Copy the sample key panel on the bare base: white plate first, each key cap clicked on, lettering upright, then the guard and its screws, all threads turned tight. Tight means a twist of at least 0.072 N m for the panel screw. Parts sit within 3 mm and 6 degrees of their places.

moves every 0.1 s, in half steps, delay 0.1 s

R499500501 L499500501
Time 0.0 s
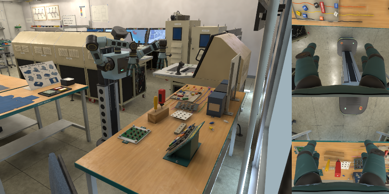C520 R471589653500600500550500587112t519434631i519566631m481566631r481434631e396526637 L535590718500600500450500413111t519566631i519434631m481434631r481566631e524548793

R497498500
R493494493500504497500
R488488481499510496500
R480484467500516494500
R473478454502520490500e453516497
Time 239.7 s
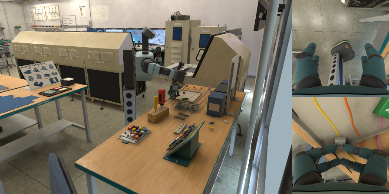C520 R559664707482598489551500414011t519486609i519514608m481506608r481494608e561593640 L533620843500600500586500450111t519566631i519434631m481434631r481566631e458584839

R504456445501508499500t500503498
R506460407500512500500t500504498i500494497m500495497r500505497
R510462379499516501500t500505497i500493496m500494496r500506496
R511464362499518501500
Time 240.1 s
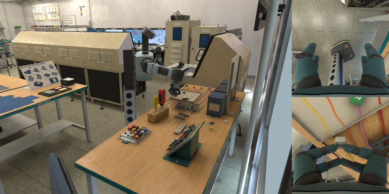C520 R561657696482598491546500411011t519486609i519514609m481506608r481494608e557589630 L532620843500600500586500450111t519566631i519434631m481434631r481566631e458584839

R510464355499520501500t500506496i500491494m500493495r500507495
R507464355499520501500i500490494r500508495
R506466353499520501500i500490493m500492494r500508494
R502468351499520501500t500507496i500489493r500509494
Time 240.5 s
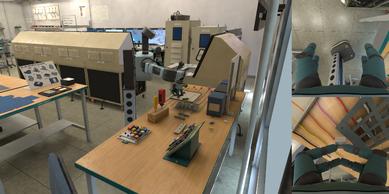C520 R563650670481598493535500406011t519487609i519514609m481506608r481495608e539584610 L532620843500600500586500450111t519566631i519434631m481434631r481566631e458584839

R497470350499520501500t500507495i500488492m500491493r500509493
R492472350499522501500
R487474351497522500500
R479478351497522500500
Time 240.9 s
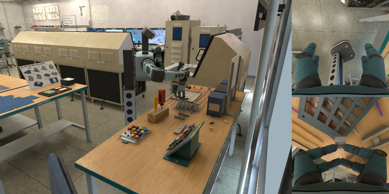C520 R562645644480598497522501402011t519487609i519514609m481506608r481495608e516580599 L532620843500600500586500450111t519566631i519434631m481434631r481566631e458584839

R472482352497522500500
R460484354499524501500e407498499
R452488357499524501500e412504505 Le503506500
R440492362499524501500e415506511
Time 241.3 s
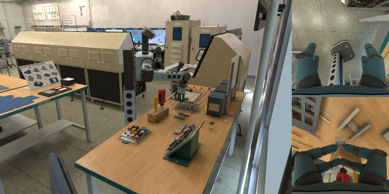C520 R557641617480598500508501400011t519487609i519514609m481506608r481495608e497579597 L532620843500600500586500450111t519566631i519434631m481434631r481566631e459584839

R430496366497524500500
R419502374496524501500
R408504380497524503500
R398508387499524501500e428498526
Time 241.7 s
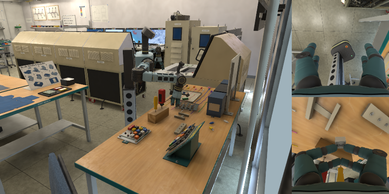C520 R545641594480598503492501400011t519487608i519514609m481506608r481495608e482579600 L532620843500600500586500450111t519566631i519434631m481434631r481566631e459584839

R391512394499524501500e431502528
R383516403497524500500e435502530
R379518413499524501500e439498532
R373522419499522501500e445496532
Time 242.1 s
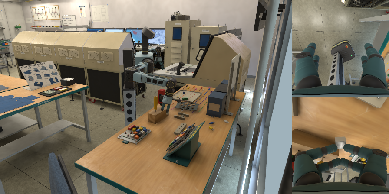C520 R525643575481598506477501403011t519487608i519514609m481506608r481495608e469580604 L532620843500600500586500450111t519566631i519434631m481434631r481566631e459585839

R370524424499522501500e454498529
R367524430497520503500e459500530
R367524435497520503500e467504523
R365526440499520501500t500507496i500488490e471508522 Le496494498
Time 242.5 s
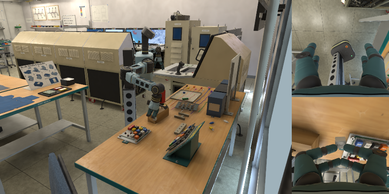C520 R502647562481598508464501407011t519487608i519514609m481506608r481495608e460579610 L532620843500600500586500450111t519566631i519434631m481434631r481566631e459585839

R364528441499520501500e481508515
R365528445499520501500e488510511
R372528450497518503500e497512503
R395522461497514503500e503512497
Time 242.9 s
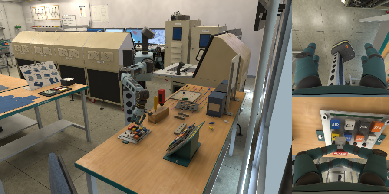C520 R478653551483598511453502412011t519486609i519514609m481506608r481495608e456581613 L532620843500600500586500450111t519566631i519434631m481434631r481566631e459584839

R425516472497510503500e504510499
R458508484e504506496
R482502492e501506499
Rt500506496i500490493m500492495r500507495e500502500
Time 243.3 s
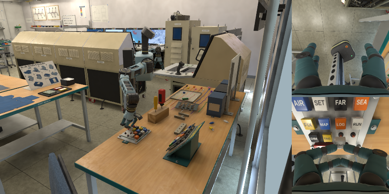C520 R465656546483598512447501415011t519486609i519514609m481506608r481495608e457583612 L532620843500600500586500450111t519566631i519434631m481434631r481566631e459584839

Rt500504498i500493495m500495497r500504497
Rt500503498i500494496m500496498r500503498
R501502501t500504498i500493496m500495497r500505497
R501514501t500506496i500490493m500492494r500508494
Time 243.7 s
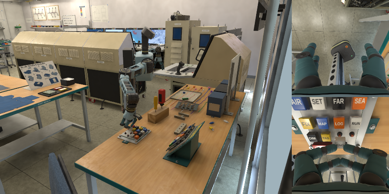C520 R465655546482598511448500415011t519486609i519514609m481506608r481494608e457583612 L532620843500600500586500450111t519566631i519434631m481434631r481566631e459584839

R503528503t500507495i500489492m500491493r500509493
R504536502500498500500
R501534501
R501532501t500508494i500488491m500490492r500510492
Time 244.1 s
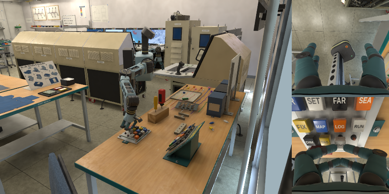C520 R465661546482598511448500415011t519486609i519513609m481505608r481495608e458585612 L532620843500600500586500450111t519566631i519434631m481434631r481566631e459584839

R501528501t500508495i500489492m500491493r500509493
R500526500i500488492m500490492r500510492
R500520497t500509494i500486491m500489490r500512490
R500506497t500510494i500484490m500487488r500513488
